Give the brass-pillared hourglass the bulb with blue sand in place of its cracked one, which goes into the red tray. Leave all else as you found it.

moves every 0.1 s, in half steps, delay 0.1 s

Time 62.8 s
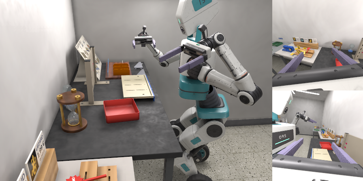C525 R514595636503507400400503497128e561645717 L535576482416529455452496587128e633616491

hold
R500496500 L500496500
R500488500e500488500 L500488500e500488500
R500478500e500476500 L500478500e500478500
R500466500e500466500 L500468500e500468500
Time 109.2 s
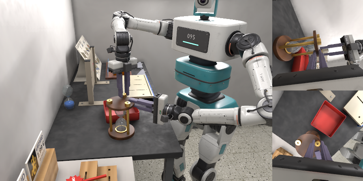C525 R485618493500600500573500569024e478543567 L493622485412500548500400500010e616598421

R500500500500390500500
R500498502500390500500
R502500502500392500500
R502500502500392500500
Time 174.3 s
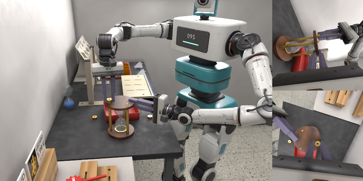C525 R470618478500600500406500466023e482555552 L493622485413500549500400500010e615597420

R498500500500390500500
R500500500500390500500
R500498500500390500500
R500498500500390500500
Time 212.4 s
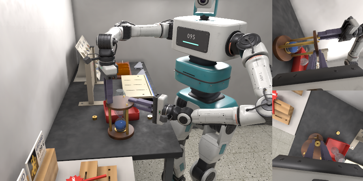C525 R469618478500600499471501596024e482554553 L492622485413500549500400500010e614596420

R504502498500610500500
R502504500500610498500
R502502502502610498500
R502502500502610500500
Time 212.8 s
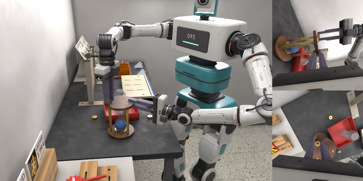C525 R470619478500600499552501585024e482554553 L492621485413500549500400500010e614596420

R500502500502608500500
R500504500500600498511e500492500
R500504500500564500500
hold
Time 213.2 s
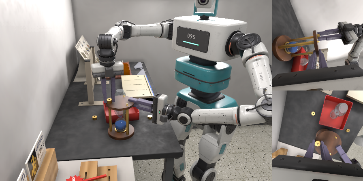C525 R470619478500600499598500522024e482553553 L492621485413500549500400500010e614596420

hold
R500500500500500498500
hold
R500498500
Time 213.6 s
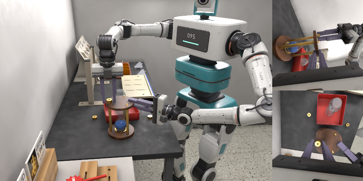C525 R470619478500600500599500512035e482553553 L492622485413500549500400500010e614596420

hold
hold
R500500500500454500500
R500500500500408500500
R500500500500390500500
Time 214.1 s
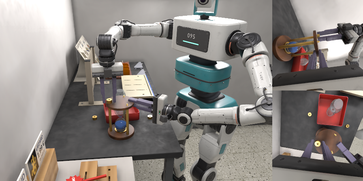C525 R470619478500600500597500525035e482553552 L492622485413500549500400500010e614596420

R500500500500390502500
R500500500500390500500
R500500500500390500500
R500500500498390500500
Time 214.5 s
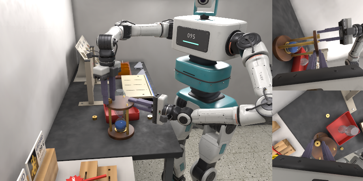C525 R470619478500600500547500589035e483553552 L492622485413500549500400500010e614596420

R500498500498390500500
R500498500500390500500
R500500500500390500500
R500500500500390500500
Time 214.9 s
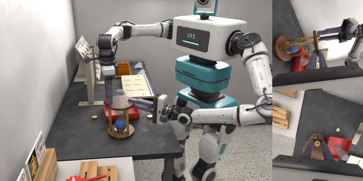C525 R470619478500600500466500594035e482554552 L492622485413500549500400500010e614596420

R500500500500390500500
R500500500500390500500
R500500500500392500500
R500500498500392500500
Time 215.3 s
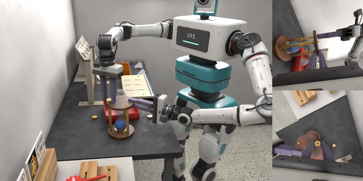C525 R470619478500600500407500537035e483554552 L492622485413500549500400500010e614596420

R500500498500390500500
R500498500500390500500
R502498500500390498500
R500500500500390498500
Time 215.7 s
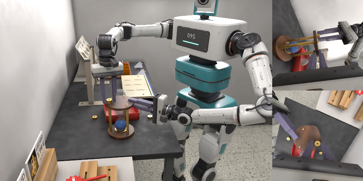C525 R470619478500600501410500457035e483554552 L492622485413500549500400500010e614596420

R500500500498390500500
R500500500498390500500
R500500500500390500500
R500500500500390500500
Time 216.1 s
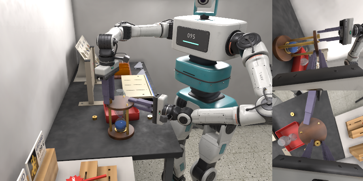C525 R470618478500600500471500404035e482555552 L492622485413500549500400500010e614596420

R500500500500390500500
R500500500500390500500
R500500500500390500500
R500500500500392500500
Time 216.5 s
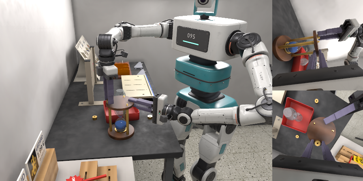C525 R470618478500600500552500414035e483555552 L492622485413500549500400500010e614596420

R500500500500398500500
R500500500500436500500
hold
hold
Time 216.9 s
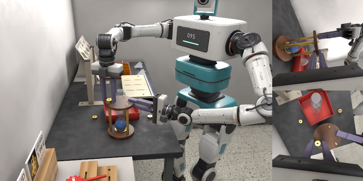C525 R470618478500600500594500466035e483555552 L492622485413500549500400500010e614596420

R500500500500500502465
hold
R500500500500500500500
hold
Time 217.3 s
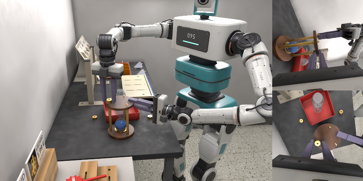C525 R470618478500600500595500468027e483555552 L492622485413500549500400500010e614596420

hold
hold
R500500500500546500500
R500500500500592500500
R500500500500608500500
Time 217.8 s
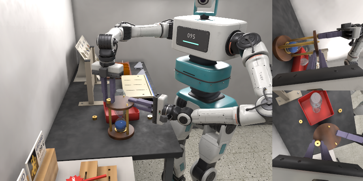C525 R470618478500600500589500455024e483555552 L492622485413500549500400500010e614596420

R500500500500610500500
R500500500500610500500
R500500500500610500500
R500500500500610500500
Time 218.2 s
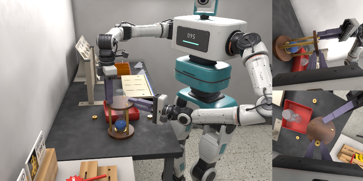C525 R470619478500600500527500404024e483555552 L492622485413500549500400500010e614596420

R500500500500610500500
R500500500500610500500
R500500500500610500500
R500500500500610500500
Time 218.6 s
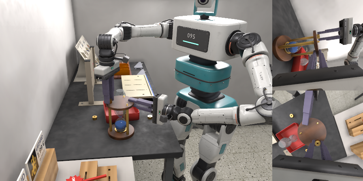C525 R470619478500600500447500415024e483555552 L492622485413500549500400500010e614596420

R500500498500610500500
R500500498500610500500
R502500500500610500500
R502500500500610500500
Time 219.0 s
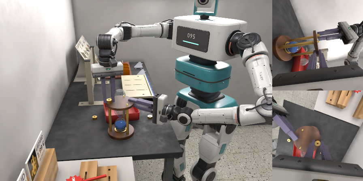C525 R470619478500600500402500482024e483555552 L492622485413500549500400500010e614596420

R500500500500610500500
R500500500500610500500
R500500500500610500500
R500500500500610500500e500492502
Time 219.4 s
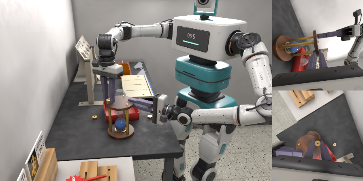C525 R470619478500600500421500561024e483555552 L492622485413500549500400500010e614596420

R500500500500610500500
R500500500500610500500
R500500500500610500500
R500500500500610500500
